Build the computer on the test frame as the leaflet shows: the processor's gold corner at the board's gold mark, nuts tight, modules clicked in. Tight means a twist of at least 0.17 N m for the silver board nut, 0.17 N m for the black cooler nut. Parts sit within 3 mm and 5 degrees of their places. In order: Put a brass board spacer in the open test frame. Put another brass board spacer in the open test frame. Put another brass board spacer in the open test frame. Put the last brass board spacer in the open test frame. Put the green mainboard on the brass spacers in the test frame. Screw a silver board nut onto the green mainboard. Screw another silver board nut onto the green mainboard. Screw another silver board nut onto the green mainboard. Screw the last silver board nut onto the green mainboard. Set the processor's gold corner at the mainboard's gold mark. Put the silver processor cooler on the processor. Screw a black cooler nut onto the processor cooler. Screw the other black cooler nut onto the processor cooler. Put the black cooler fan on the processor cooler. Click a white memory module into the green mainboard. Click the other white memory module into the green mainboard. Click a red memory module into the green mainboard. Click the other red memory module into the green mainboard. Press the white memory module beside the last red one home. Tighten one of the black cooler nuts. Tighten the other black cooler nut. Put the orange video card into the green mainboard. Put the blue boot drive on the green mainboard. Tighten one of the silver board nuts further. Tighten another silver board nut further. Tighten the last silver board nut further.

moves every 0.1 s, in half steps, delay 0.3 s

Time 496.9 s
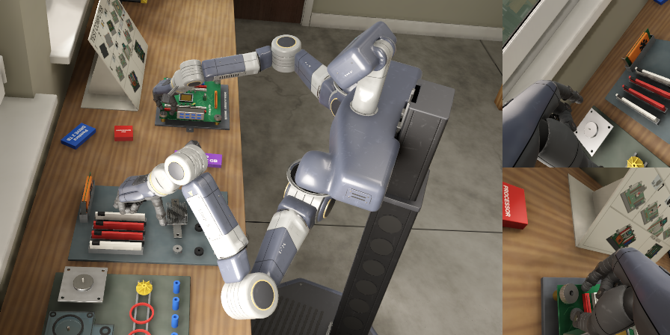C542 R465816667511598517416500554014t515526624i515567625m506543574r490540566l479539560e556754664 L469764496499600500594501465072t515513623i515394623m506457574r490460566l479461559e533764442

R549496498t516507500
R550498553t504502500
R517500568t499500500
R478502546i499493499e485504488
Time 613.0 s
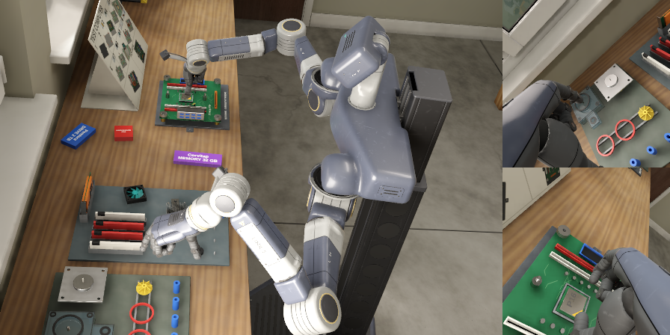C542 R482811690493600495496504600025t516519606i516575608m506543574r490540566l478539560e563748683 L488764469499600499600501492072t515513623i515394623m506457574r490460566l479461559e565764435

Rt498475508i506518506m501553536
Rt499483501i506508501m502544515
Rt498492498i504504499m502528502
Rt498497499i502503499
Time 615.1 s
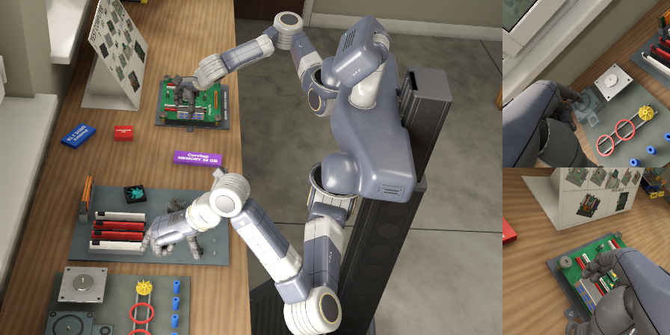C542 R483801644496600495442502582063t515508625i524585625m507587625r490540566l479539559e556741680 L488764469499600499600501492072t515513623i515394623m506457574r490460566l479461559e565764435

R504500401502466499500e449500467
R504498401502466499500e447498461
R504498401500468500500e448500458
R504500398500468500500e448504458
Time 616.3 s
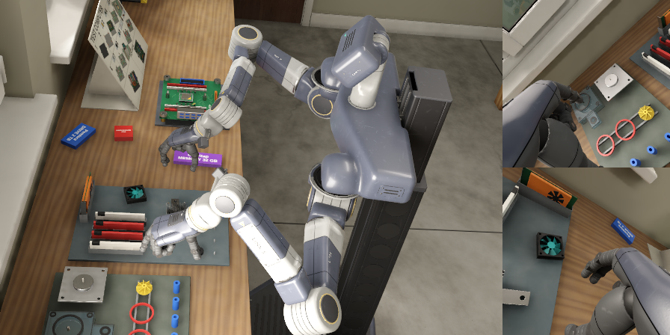C542 R485801576499600498402500518065t515507624i524587625m507587625r490540566l479539559e524741650 L488764469499600500600501492072t515513623i515394623m506457574r490460566l479461559e565764435

R505504410501470502500e476506439
R504518437501476502500
R503530464500484500500
R503522486
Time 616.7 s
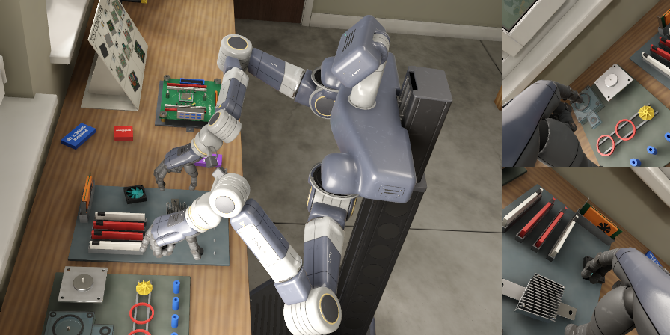C542 R485801554500600500400500493065t515507624i524587625m507587625r490540566l479539559e517742635 L488764469499600500600501492072t515513623i515394623m506457574r490460566l479461559e565764435

R502506499498498501500
R502500503
hold
hold
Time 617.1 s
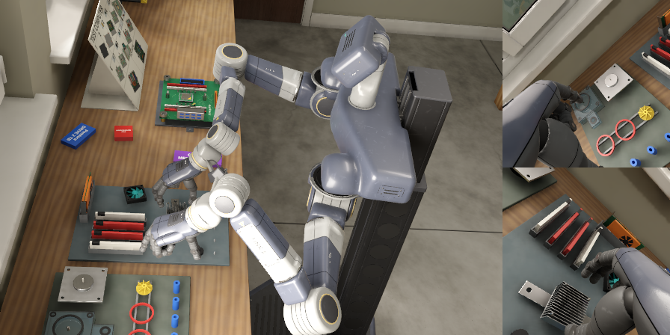C542 R485806549500600500401500486065t515507624i524587625m507587625r490540566l479539559e516745632 L488764469499600500600501492072t515513623i515394623m506457574r490460566l479461559e565764435

hold
hold
R502498503
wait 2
R501498502
hold
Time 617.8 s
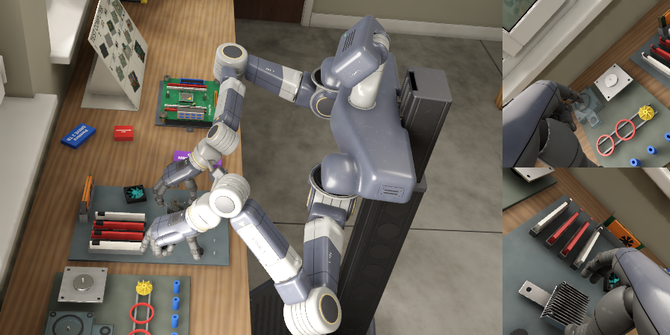C542 R485806550500600500401500486065t515507624i524587625m507587625r490540566l479539559e516745632 L488764469499600500600501492072t515513623i515394623m506457574r490460566l479461559e565764435

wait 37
R504508502
R504520502
R504526502
R503528501
R501528502e498508494
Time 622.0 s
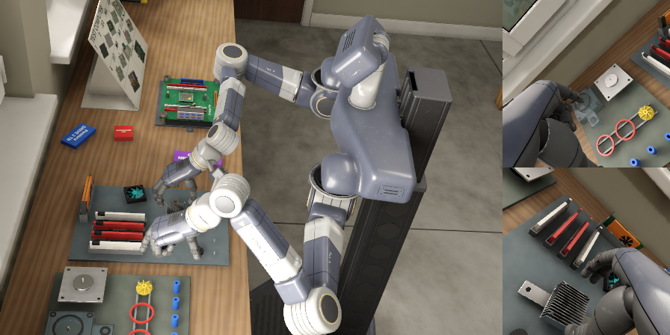C542 R486807550500600500401500486065t515507624i524587625m507587625r490540566l479539559e516746632 L488764469499600500600501492072t515513623i515394623m506457574r490460566l479461559e565764435

R501526502e498508494
R501520502
R504516502
R502510503
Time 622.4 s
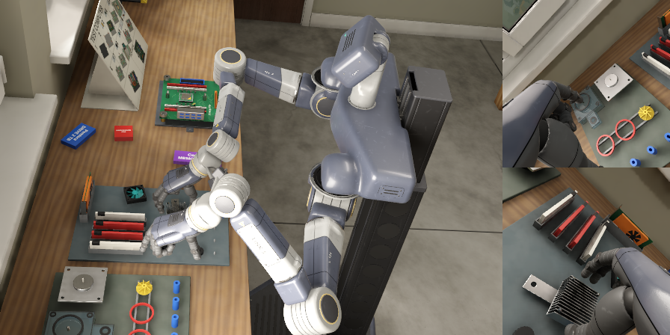C542 R485814550500600500401500486065t515507624i524587625m507587625r490540566l479539559e515749632 L488764469499600500600501492072t515513623i515394623m506457574r490460566l479461559e565764435

hold
hold
R503498501
hold
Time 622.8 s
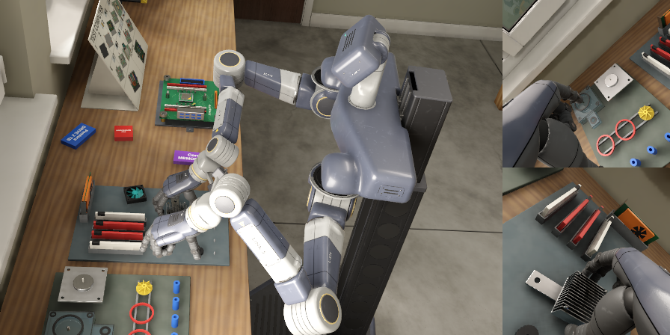C542 R486817550500600500401500486065t515507624i524587625m507587625r490540566l479539559e515750632 L488764469499600500600501492072t515513623i515394623m506457574r490460566l479461559e565764435

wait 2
Rt500501500i500499500m500499500
Rt500505500i500495500m500495500
hold
Rt500505500i500495500m500495500
Rt500499500i500495500m500495500
Rt500499500i500495500m500495500
Ri500495500m500495500
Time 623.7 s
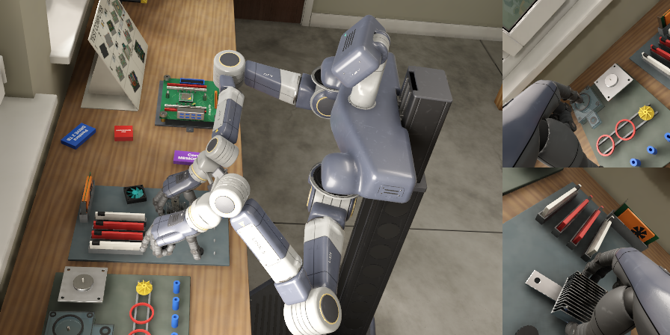C542 R486817550500600500401500486057t515511624i524582625m507583625r490540566l479539559e515750632 L488764469499600500600501492072t515513623i515394623m506457574r490460566l479461559e565764435

Rt500507500i500498500m500498500r500500499
Rt501517499i499495500m500495499r500500497l500500498
Rt502526497i499492499m499492498
Rt502524496i499490498m499490497r500500497l500500497
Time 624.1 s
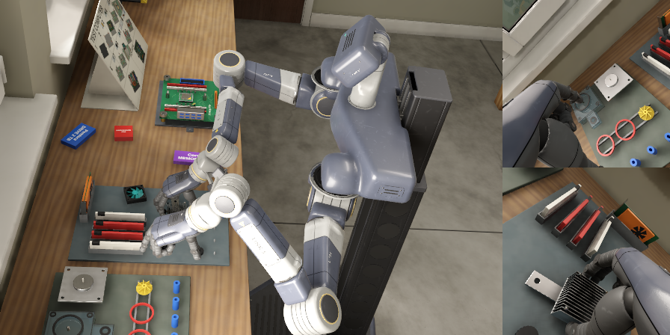C542 R485817550500600500401500486054t515509624i524578625m507578625r490540566l479539559e515750632 L488764469499600500600501492072t515513623i515394623m506457574r490460566l479461559e565764435

Rt501525496i499487498m499488497r500500497
Rr500500497l501501498
Rr500500497l501501498
Rr500500497l501501498
hold
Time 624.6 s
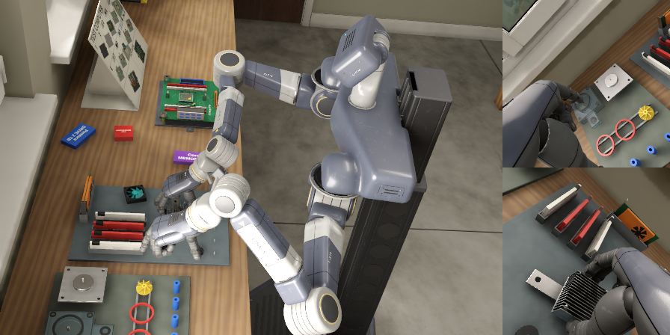C542 R486817550500600500401500486050t515513625i524579625m506579625r490540562l479540556e515750632 L488764469499600500600501492072t515513623i515394623m506457574r490460566l479461559e565764435

Rr500501497l500500498
hold
Rl500500498
hold
Rr499501499l500501498
